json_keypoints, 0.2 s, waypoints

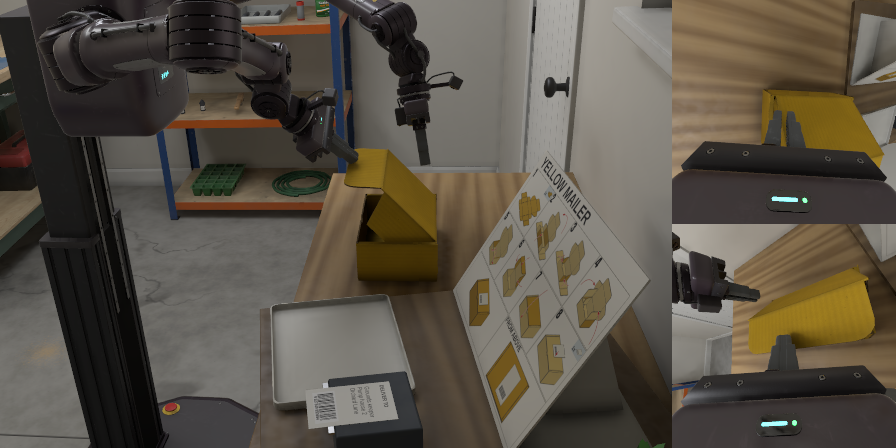R 473 6 209, 61 37 -70, 0 -88 -47, 0. L 613 114 159, 16 -33 -93, 1 -94 34, 7. Base. Camera 640 -1331 728, -14 89 -44, 99 12 -5
{"right": {"points": [399.1, -38.0, 292.7, 472.7, 15.3, 213.7, 472.8, -2.4, 204.3]}, "left": {"points": [593.9, 154.3, 270.5, 613.4, 101.6, 163.6, 613.1, 126.8, 154.5]}, "base": [0.0, 0.0, 0.000]}

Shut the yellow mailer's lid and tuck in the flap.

{"right": {"points": [397.7, -39.0, 291.8, 471.2, 14.5, 212.9, 471.3, -3.5, 203.4]}, "left": {"points": [602.9, 102.3, 266.5, 623.1, 53.0, 158.5, 622.9, 71.9, 151.7]}, "base": [-0.1, 0.0, 0.000]}
